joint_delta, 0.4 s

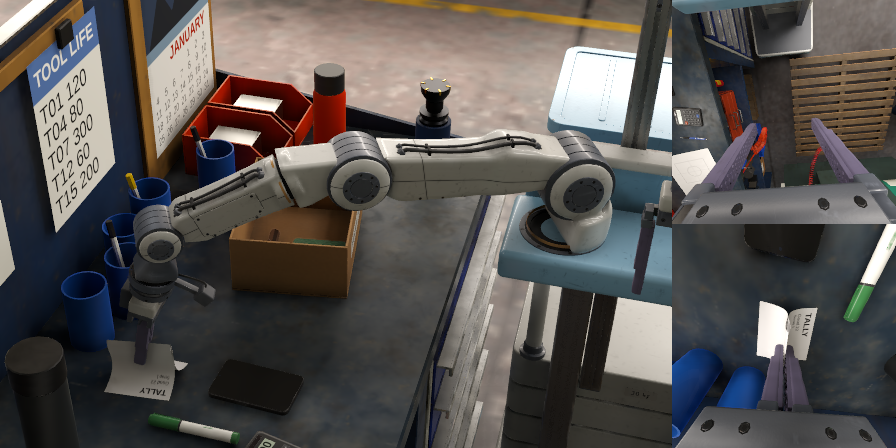R joints 63 76 36 -5 58 25, 560 -780 46, 1 -20 -98, 100 7 0, 2. L joints -33 11 86 0 83 33, 609 -30 384, 0 0 -100, 0 100 0, 80. Torso joints 822. Camera 1718 -129 1223, -78 -23 -58, -28 96 0

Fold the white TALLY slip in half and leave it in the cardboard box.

R500460504502536496503
